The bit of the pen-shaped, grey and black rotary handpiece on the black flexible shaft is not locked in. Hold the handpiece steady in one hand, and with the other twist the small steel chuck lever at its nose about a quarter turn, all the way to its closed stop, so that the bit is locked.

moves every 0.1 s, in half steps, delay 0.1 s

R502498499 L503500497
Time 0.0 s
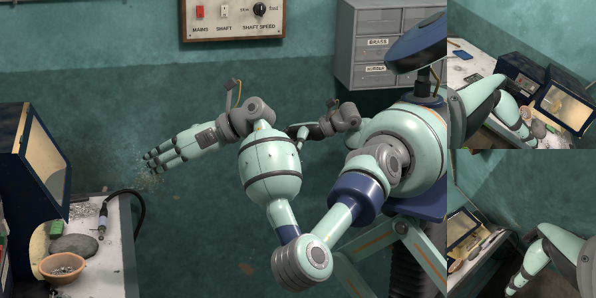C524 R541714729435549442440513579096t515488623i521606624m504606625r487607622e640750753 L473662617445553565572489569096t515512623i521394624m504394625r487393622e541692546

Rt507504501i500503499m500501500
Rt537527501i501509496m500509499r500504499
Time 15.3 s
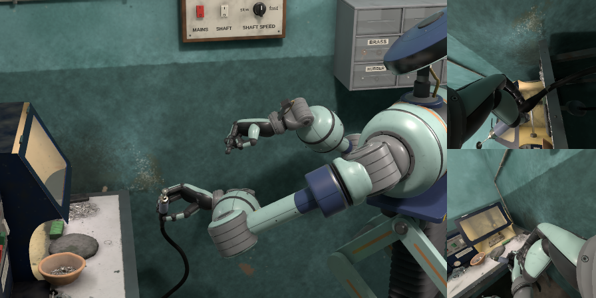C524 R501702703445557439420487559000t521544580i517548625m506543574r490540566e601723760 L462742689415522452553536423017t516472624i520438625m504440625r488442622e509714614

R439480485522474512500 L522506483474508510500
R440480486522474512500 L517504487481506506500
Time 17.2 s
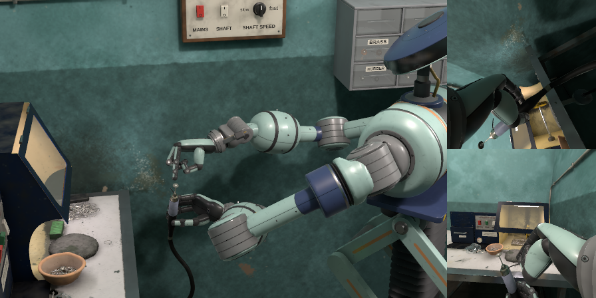C524 R470714689460571442410457509000t521544580i517548625m506543574r490540566e584708750 L467744685411503454545520413017t515472624i520439625m504440625r488442622e509714611

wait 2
R509496495
hold
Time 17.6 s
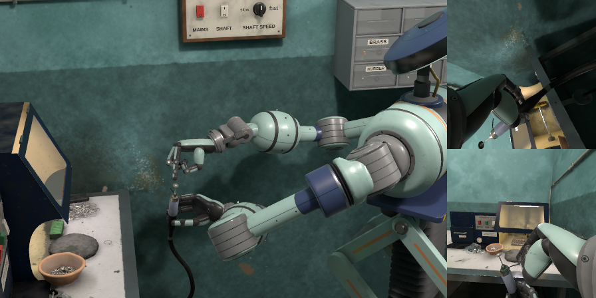C524 R470714689460571442410457509000t521544580i517548625m506543574r490540566e584708750 L467744685411503454545520413017t515472624i520439625m504440625r488442622e509714611

hold
hold
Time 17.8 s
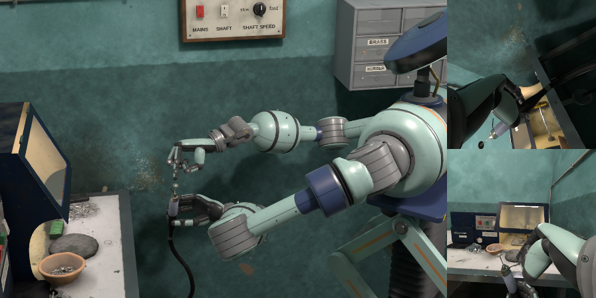C524 R470714688460571442410457509000t521544580i517548625m506543574r490540566e584708750 L467744685411503454545520413017t515472624i520439625m504440625r488442622e509714611

R502504491
R498508486e490486493
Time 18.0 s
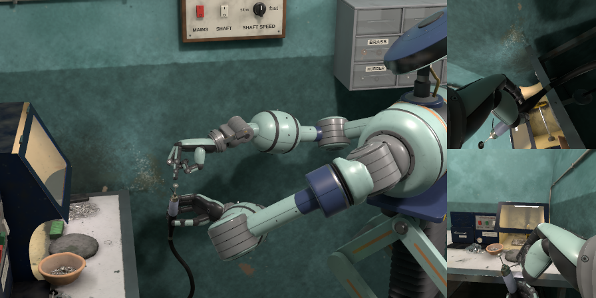C524 R470714688460571442410457509000t521544580i517548625m506543574r490540566e584709750 L467744685411503454545520413017t515472624i520439625m504440625r488442622e509714611

R496512480e485478492
R494512479e487476491
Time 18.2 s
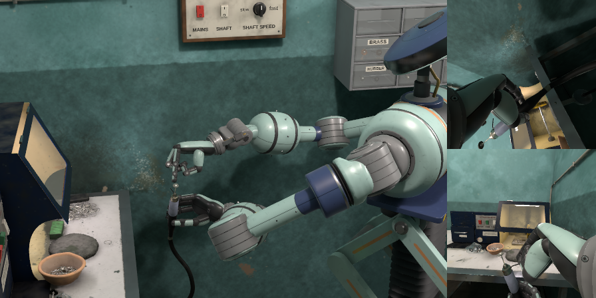C524 R469716686460571442410457509000t521544580i517548625m506543574r490540566e583707749 L467744685411504454545520413017t515472624i520439625m504440625r488442622e509714611

R500516485e490484493
R506516492498500501500e496490499
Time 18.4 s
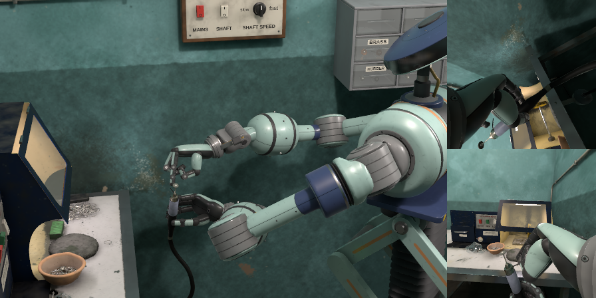C524 R468717685460571442410457509000t521544580i517548625m506543574r490540566e582706749 L467744685411504454545520413017t515472624i520439625m504440625r488442622e509714611

R508516498498500499500e496490501
R506514500498500499500e497486503
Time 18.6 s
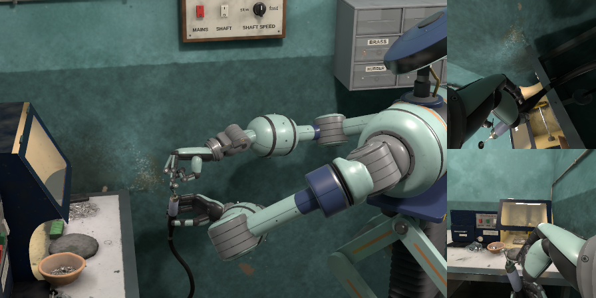C524 R468719685460570441410457510000t521544580i517548625m506543574r490540566e583705749 L467744685411503454545520413017t515472624i520439625m504440625r488442622e509714611

R506514500498500499500e494486502
R506514498498500499500e496488499 Lt496476492i500513496r500506497
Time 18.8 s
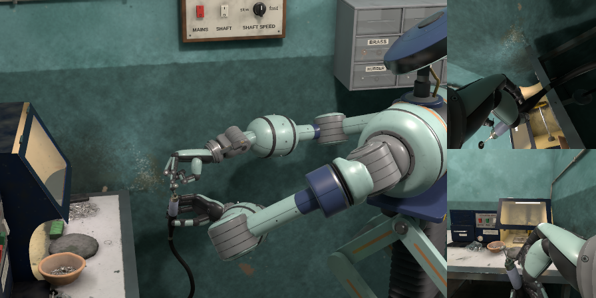C524 R468721685460570441410457510000t521544580i517548625m506543574r490540566e583705750 L467744685411504454545520413017t515472624i520439625m504440625r488442622e509714611

R508514498
R509510495498498499500
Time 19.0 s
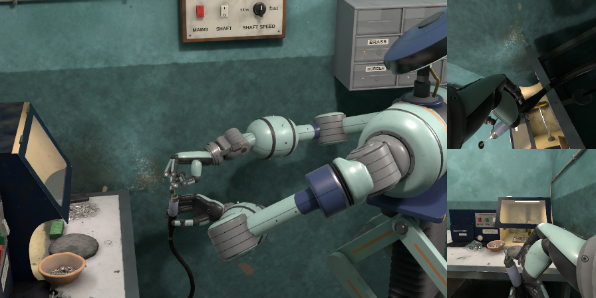C524 R468722686460569440410458511000t521544580i517548625m506543574r490540566e583705750 L467744685411503454545520413017t515472624i521439625m504440625r487442622e509714611

R510510493
R510508491498500499500e493488498
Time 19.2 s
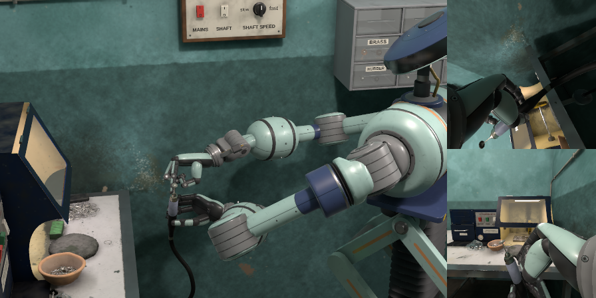C524 R468723686461569439410458511000t521544580i517548625m506543574r490540566e583705750 L467744685411503454545520413017t514472624i521439625m504440625r487442621e509714611

R512506490497500497500e494484500
R510502491e493484498
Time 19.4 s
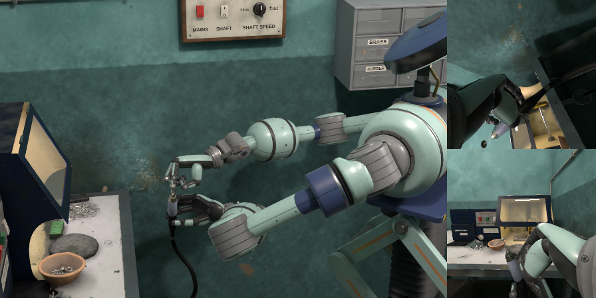C524 R469724685461569438409459511000t521544580i517548625m506543574r490540566e583705751 L467744685411504454545520413017t514472624i521439625m504440625r487442621e509714611

R510502491499500498500i500499500e493486496
hold
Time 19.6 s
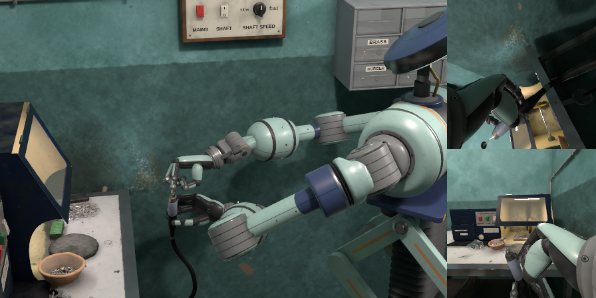C524 R469724685462569438409460512000t521544580i517549625m506543574r490540566e583704751 L467744685411503454545520413017t514472624i521439625m504440625r487443621e509714611

R508500493498500499500
hold
